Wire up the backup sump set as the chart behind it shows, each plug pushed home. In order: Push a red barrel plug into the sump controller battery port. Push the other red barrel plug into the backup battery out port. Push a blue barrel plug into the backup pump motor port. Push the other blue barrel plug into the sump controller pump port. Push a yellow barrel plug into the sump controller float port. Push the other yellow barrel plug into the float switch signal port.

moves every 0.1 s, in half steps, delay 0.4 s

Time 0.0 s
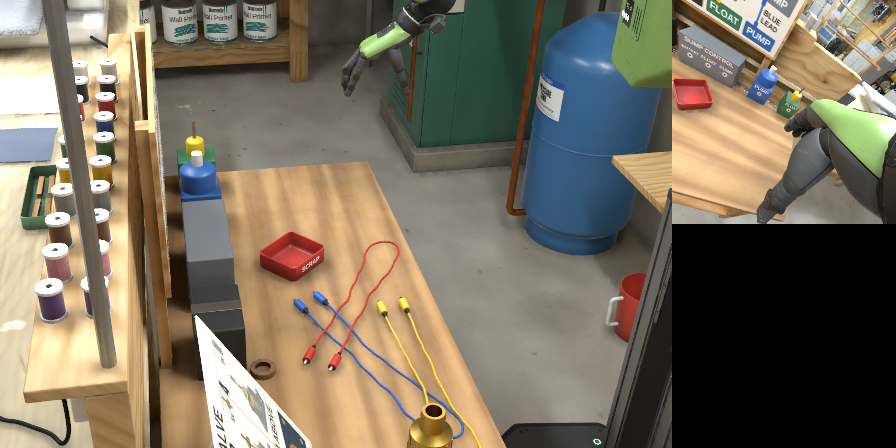C532 R522674654500600500400500497096t515488623i521606624m504606625r487607622e585566672

hold
Rm500498500
Ri498500500m500481499r500489501
Ri496500500m500456485r500458494
Ri495500500m502446462r502437467
Rm502461457r503452448
Ri498500500m502484471
Rr501497481
Rm500499494r500499493
Rm500500495r500500495
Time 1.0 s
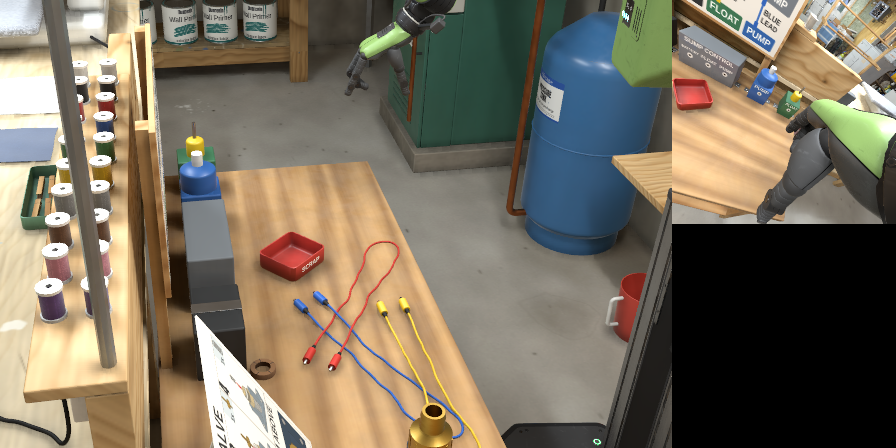C532 R522674654500600500400500497075t515488623i516605624m505551598r489548600e585566672

Rr500501497 B500500505
B500500518
R499500498 B500500535
B500500551
R496500495 B500500562
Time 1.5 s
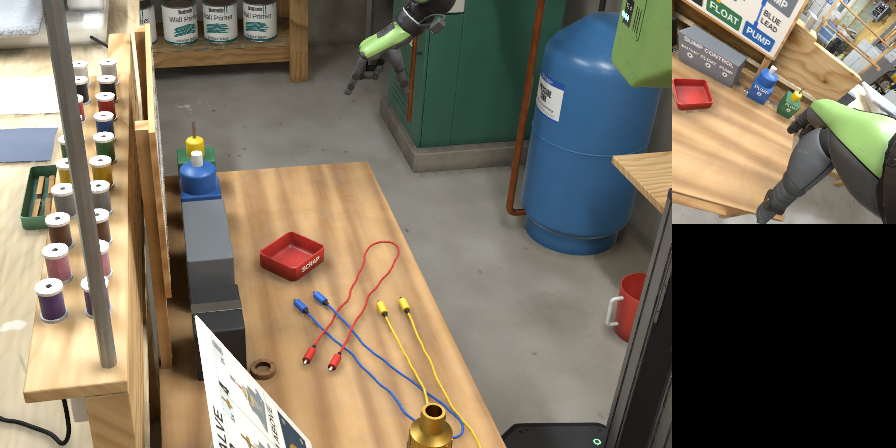C532 R522674654500600500400500497072t515488623i515606624m506543574r490540566e584566672

B500500568
B500500568
R502498499 B500500563
B500500554
B500500540
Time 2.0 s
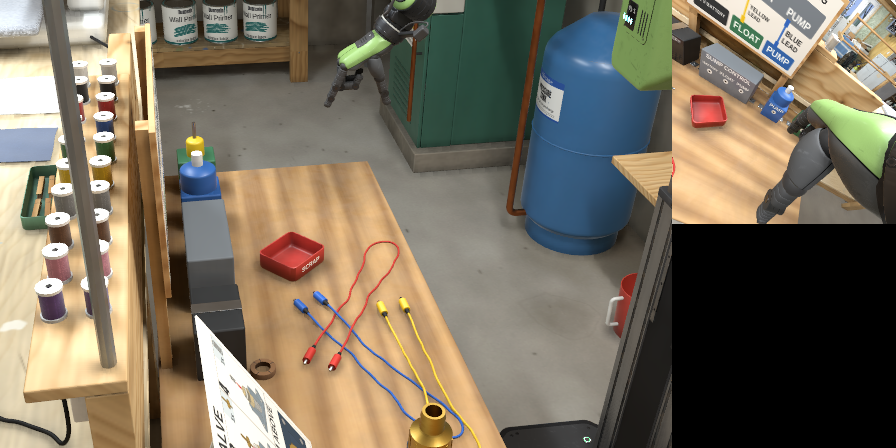C532 R507674633500600500402500481072t515488623i515606624m506543574r490540566e563566659

R501500502 B500500523
B499500510
R501500504 B495500512
R502500503 B489500526
R502498499 B483499542
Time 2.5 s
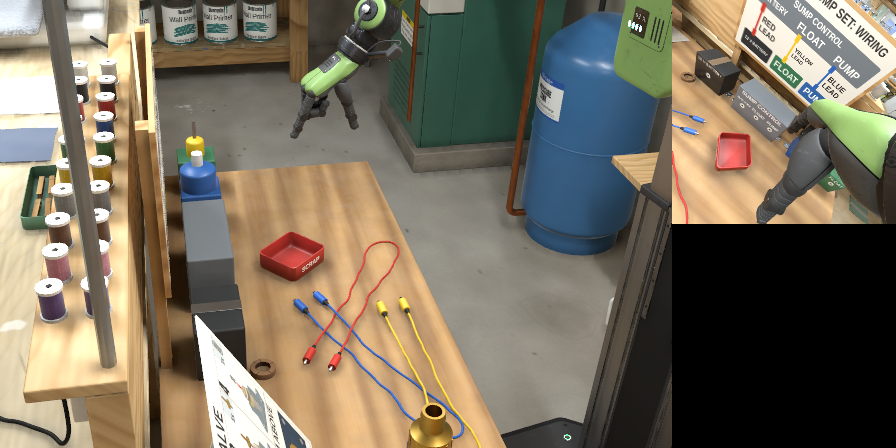C532 R494674605500600500407500462072t515488623i515606624m506543574r490540566e546566644

B479499555
B475499564
R500498497 B472498571
B471498575
B471498573
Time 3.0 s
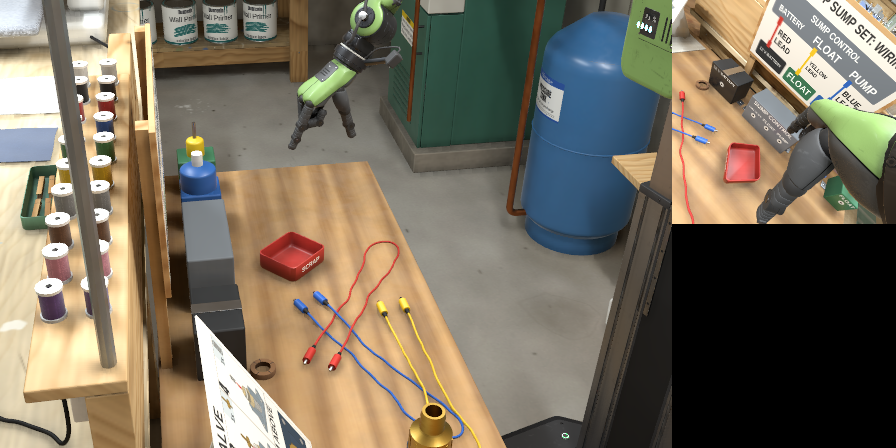C532 R495674594500600500412500453072t515488623i515606624m506543574r490540566e542566636

B473498568
B475498562
B479499551
B485499538
R500502503 B491500524
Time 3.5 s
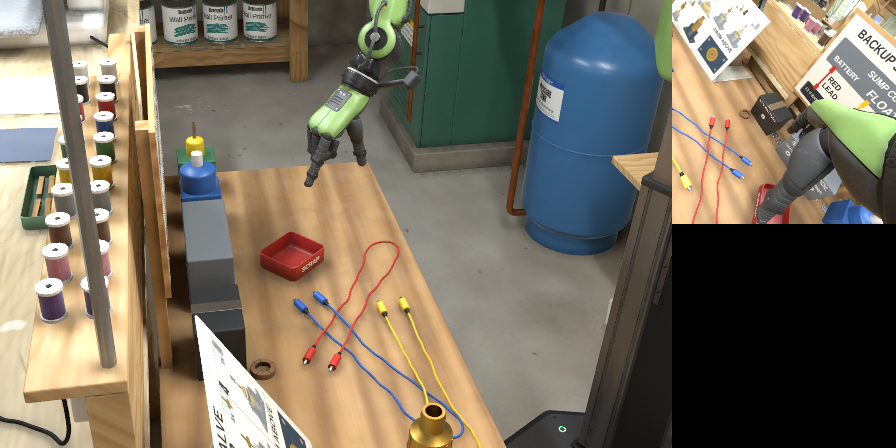C532 R502674562500600500427500432072t515488623i515606624m506543574r490540566e537566615

hold
R498502501
hold
hold
hold
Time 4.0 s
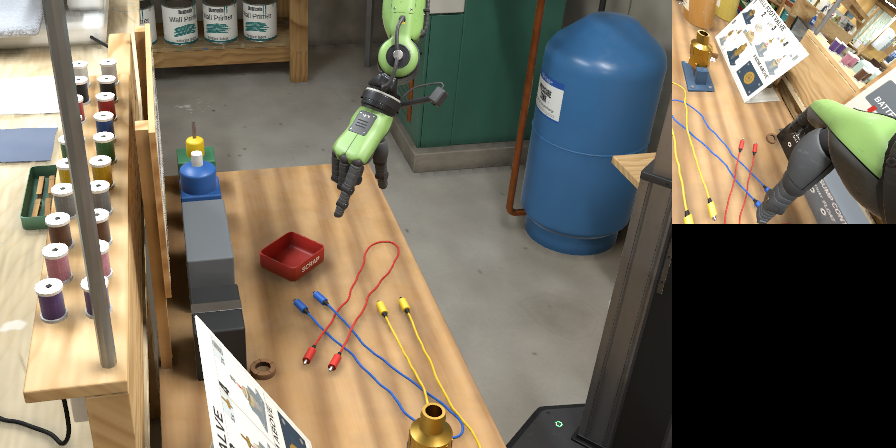C532 R511674545500600500438500422072t515488623i515606624m506543574r490540566e537566605

R502500499
R500508500e500508500
R500522500e500524500
R500538500e499536498
R499550498e498542491
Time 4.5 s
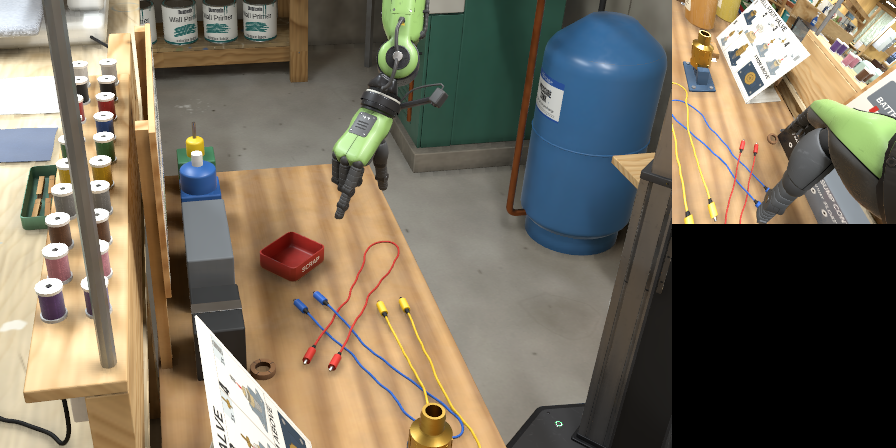C532 R510674546500600500438500422072t515488623i515606624m506543574r490540566e537566605

R499556498e497544487
R500554497e498544491
R500552497e499544496
R500550497e499544498
R499550498e499544498
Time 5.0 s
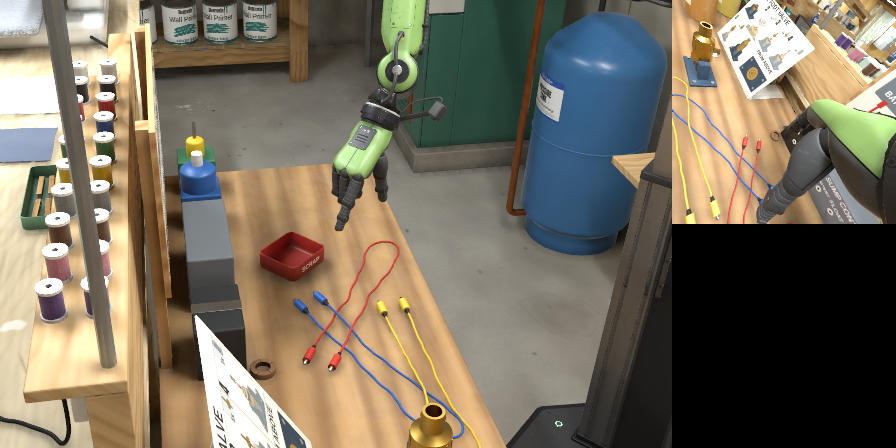C532 R510683546500600501437501422072t515488623i515606624m506543574r490540566e537575604

R499550498e500544500
R500550497e500546500
R500544497e501546504
R500534497e503544513
R500520500e503528510
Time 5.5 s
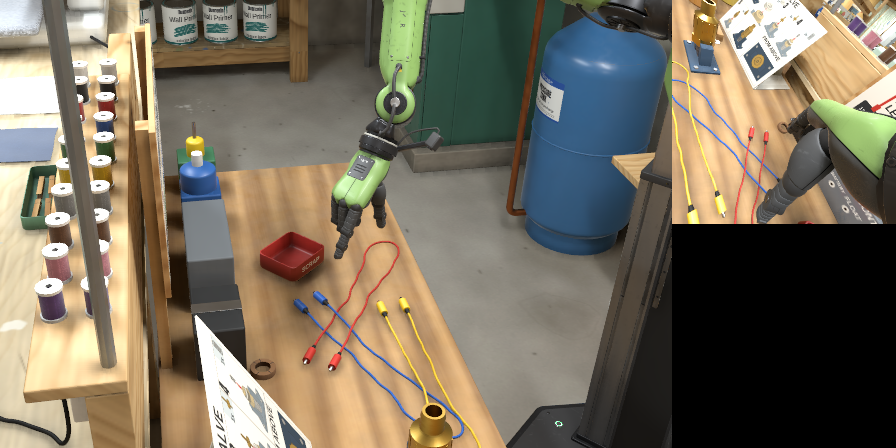C532 R510696546501600501437502422072t515488623i515606624m506543574r490540566e536587604

R500506500
hold
hold
hold
R498498501t500501500i500499500
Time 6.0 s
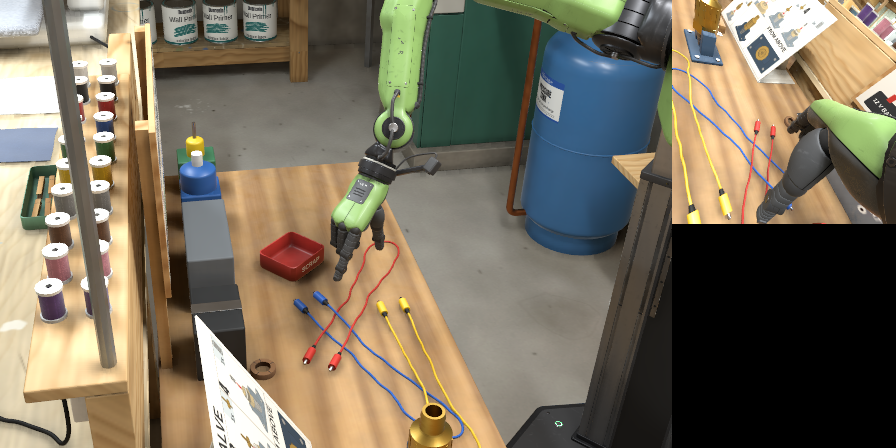C532 R510704546500600500438500422072t515488623i515606624m506543574r490540566e537596605

R485492504495506504500t500509502i500491502
R469482509490512510500t500513501i500488501
R452474517487518515500t500514499i500485496
R443470524483524518500t500511494i500488491
R441468528483528521500t500511488i501487483
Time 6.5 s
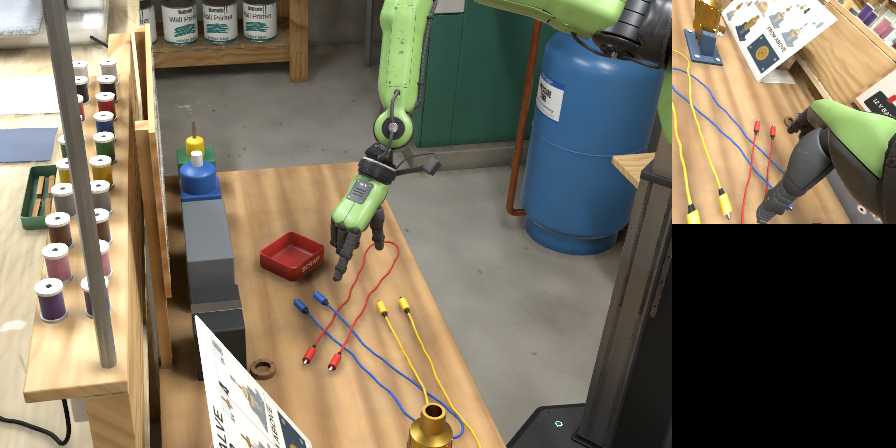C532 R510704546500600499437499422070t515489623i515604624m506543574r490540566e537596607

R442470530486528521500t501511484i501489487
R444472533489528521500t501512488i501490493
R444474538490530520500t501512494i501490499
R446478544489532519500t501510498i501495500
R449484549491534517500t500502500i500495500
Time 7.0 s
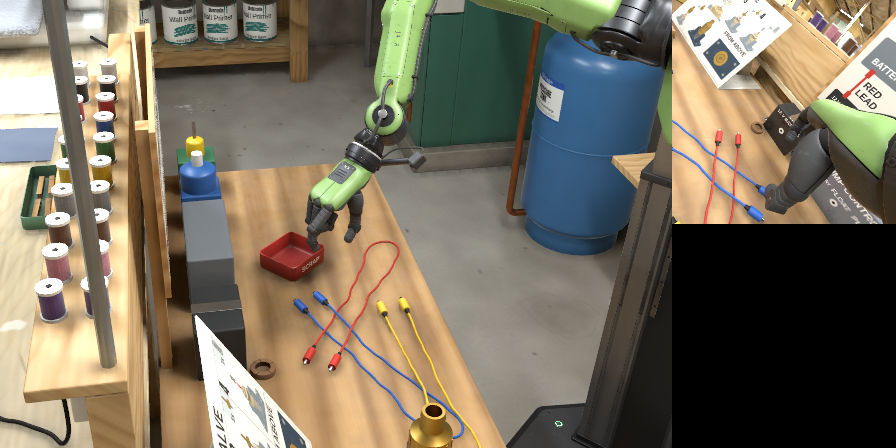C532 R495696550484598488424480438035t516511616i516579611m506543574r490540566e542604622

R455494550490534513500t500499500i500497500
R461502548486534508500t500499500
R470514540484534505500t500503500
R480524533484534502500t500502500
R490536520483532498500t500503499i501496499m500500499r500500499
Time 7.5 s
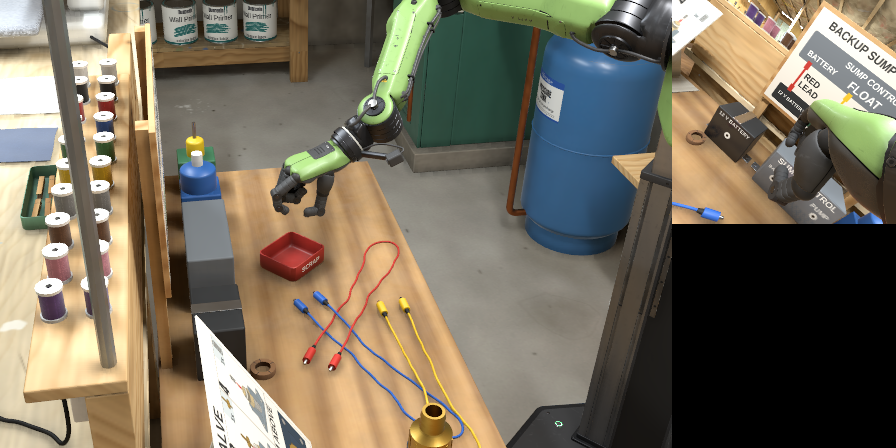C532 R480691561464592486415462464017t517524607i517568608m506543574r490540566e548618633

R498544507481532495500i500500499m500500501r500500499
R507552490480530490500t500502500i500501500m500500501r499500500
R515558476480528487500r500500501
R523562457481526482500
R529562442481524479500
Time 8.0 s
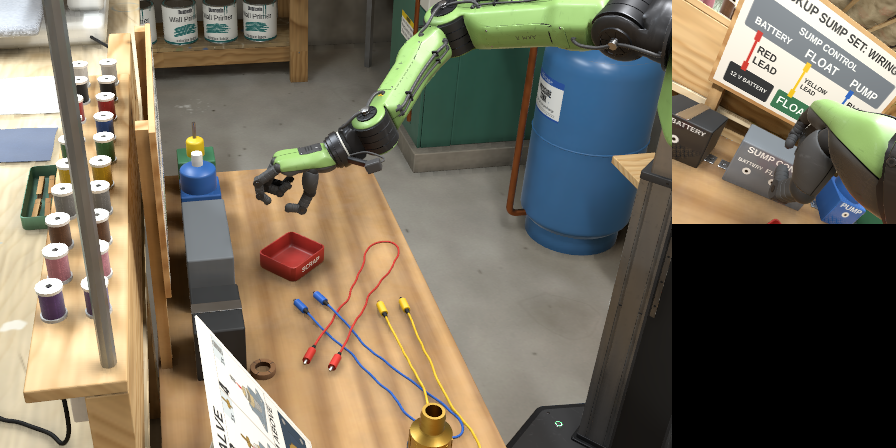C532 R474697570459590484409458497013t517526606i518565608m506543573r490540566e558644636

R538558428483520478500
R542552420483514478500
R543546414485510477500
R543540414486506478500
R537532421488504481500
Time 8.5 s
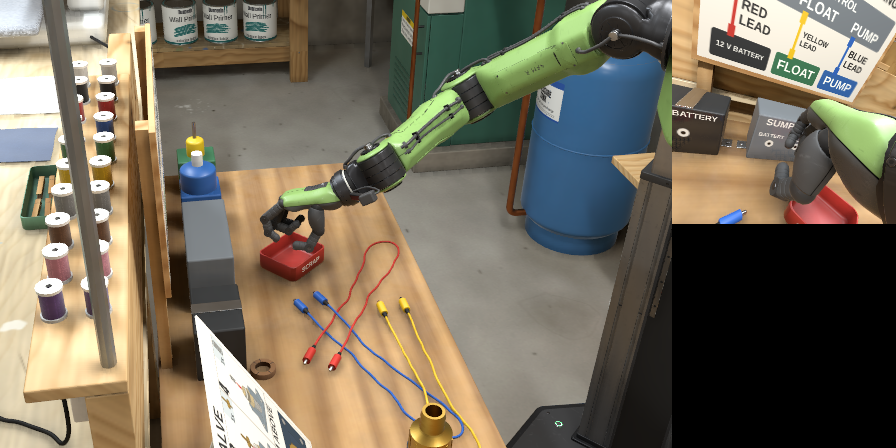C532 R480713560469592477407475526012t517528607i518567608m506543575r490540566e567671619

R531526436492502483500
R523520455496502488500
R515516471497502492500
R506510485498500497500
R502504493499500498500
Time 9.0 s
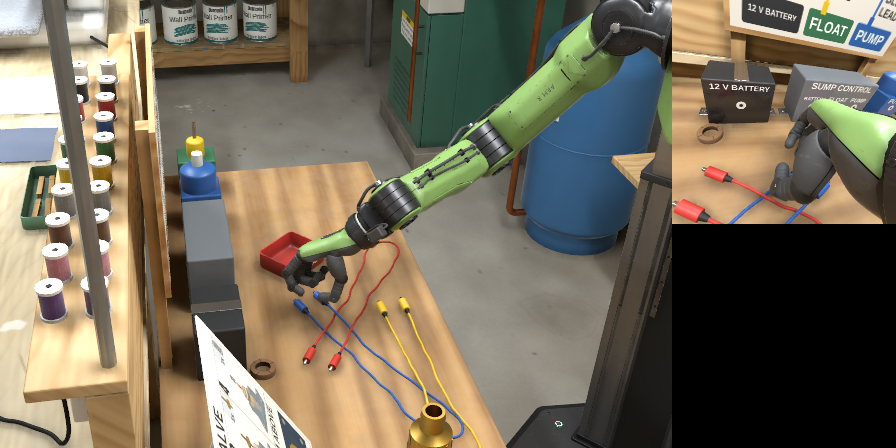C532 R492724538485593468406497535012t517528607i518567608m506543575r490540566e573683600

hold
hold
R497504492
R491508482496500498500
R487514470495498496500
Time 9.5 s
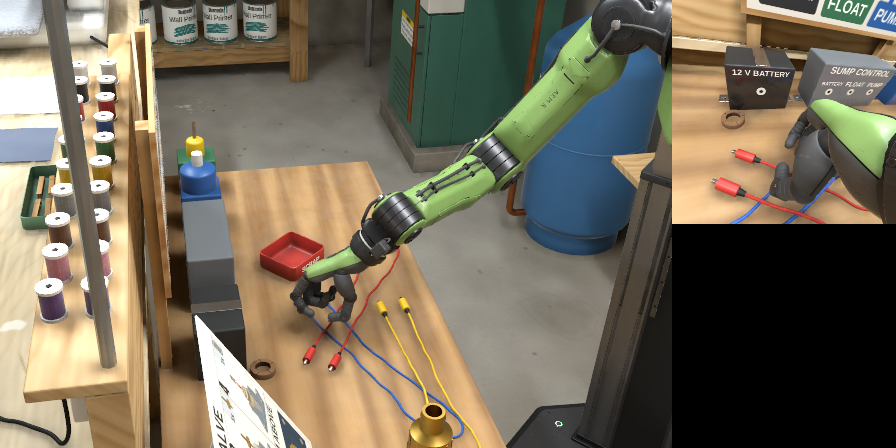C532 R495727532490593466407503535012t517528607i518567608m506543575r490540566e574684595

R485520464495498496500
R485526464495498496500
R487530470495498496500
R491528482
R497526490499498498500
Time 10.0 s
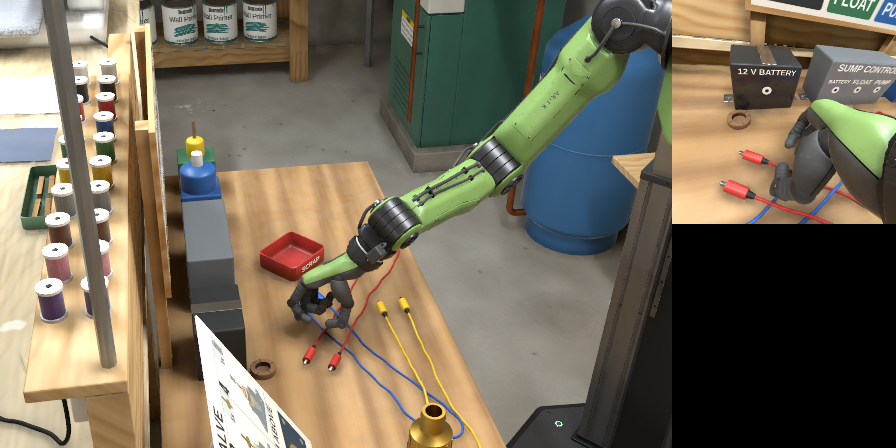C532 R493729528492593464406506535012t517528607i518567608m506543575r490540566e573684589

R499518496
R499512498
R500510503500500500500
R498510504t501499500
hold
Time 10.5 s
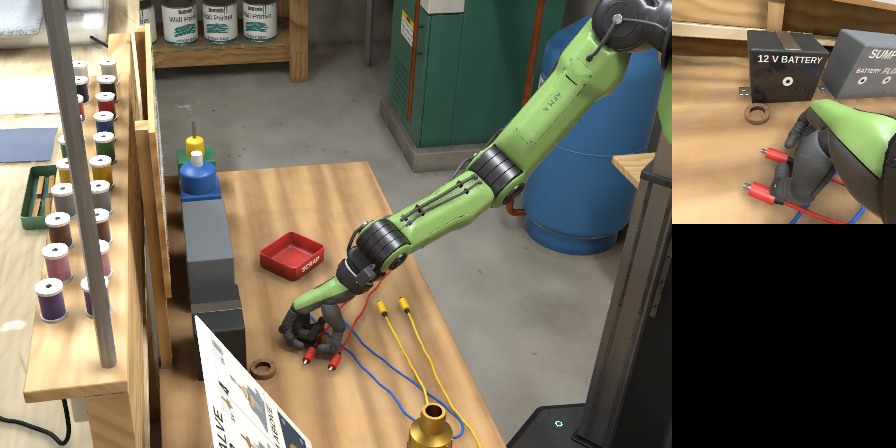C532 R491736521495592460406509533012t517528606i518567608m506543575r490540566e572684582

hold
hold
hold
hold
Rt500504500i500497501
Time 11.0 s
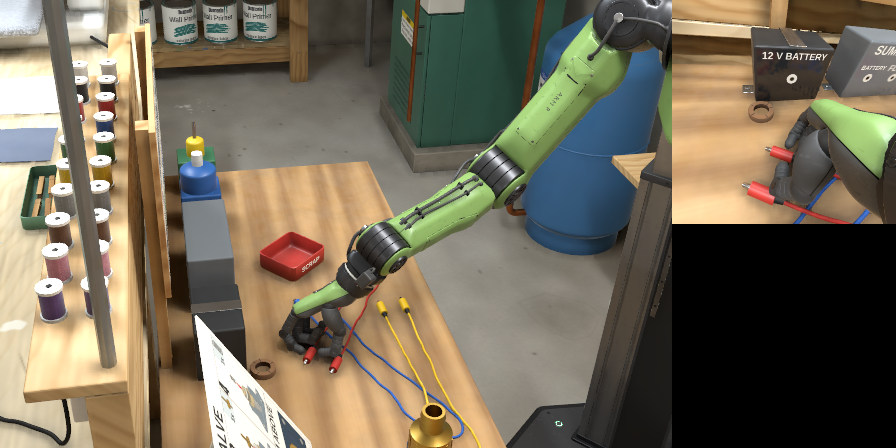C532 R491737520496591460406510532012t518528606i518566607m506543575r490540566e572684581

Rt500505500i500496501
Ri500496501
Rt500503500i500496500
Ri500496500
Rt500502500i501496500
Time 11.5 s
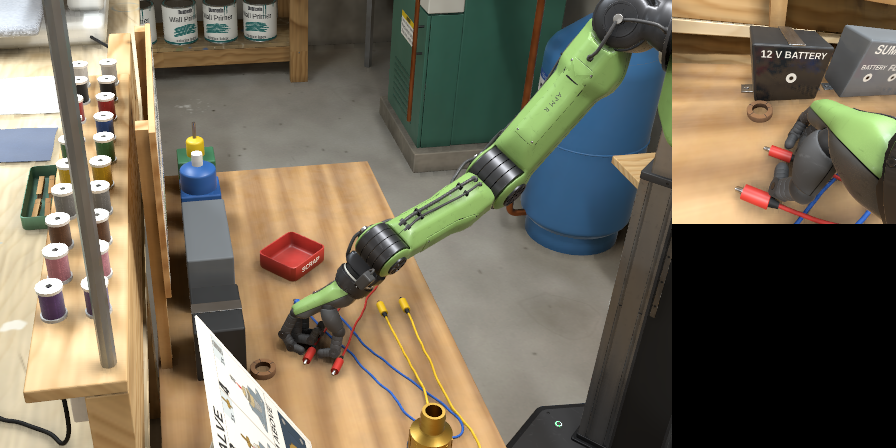C532 R490737521495592460406509532009t518529606i518564607m506543575r490540566e572684582

Rt500498499i500500501
Rt500502498i500498499m500500499r500500498
Rt501506496i501495497m500500497r500500497
Rt501509496i501493496r500500497
Rt501507497m500500497r500500497
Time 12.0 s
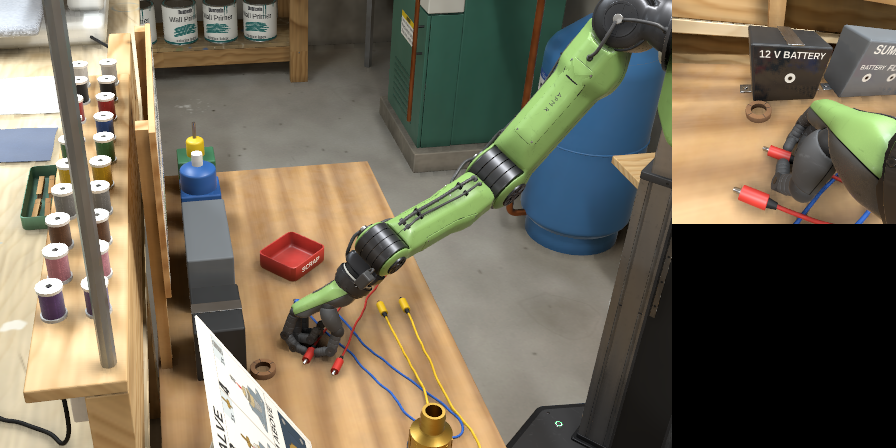C532 R490737522495592460406509532003t518533607i519559607m506543574r490540566e572684582

Rt500505499i500495499m500500497r500500497
Rt500502500i501497500m500500497r500500497
Rt500503499m500500497r500500497
Rt500504498i501495498m500500497r500501497
Rt500505498m500500497r500501497
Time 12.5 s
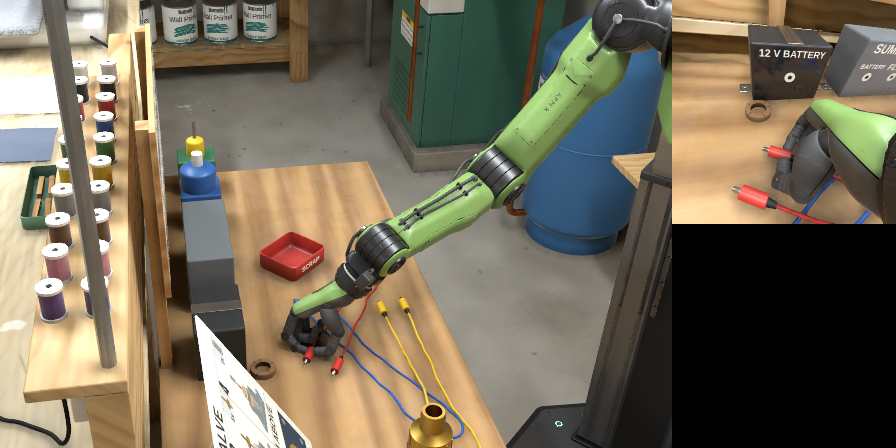C532 R490738522495592460406509533001t518534605i519558606m506543571r490540562e572684582

R500498500500502500500t501508496i501492496m500500497
R499480506500506500500t502515492i503486492m500501498r500501499
R495458514500510500500t502518490i503484490
R490446530502520499500t502514493i503487493m500501498r500501499
R489448544499530496500t501509496i502491495
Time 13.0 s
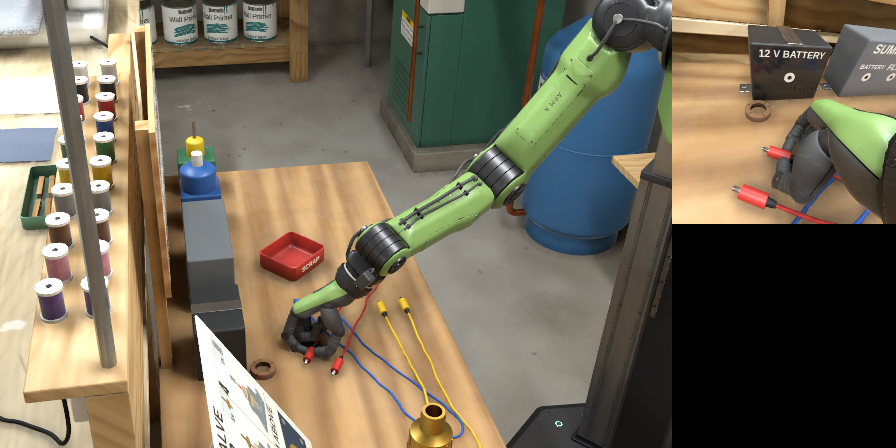C532 R491737522495592460406509533001t518534606i519558607m506543565r490541557e572684582

R486458551499536496500t501510495i502490494r500501499
R483472551499536496500t501512494i502488493
R483480551499536496500i502489493
R483484551499536496500t501509496i500491495
R482488552499536496500t502509495
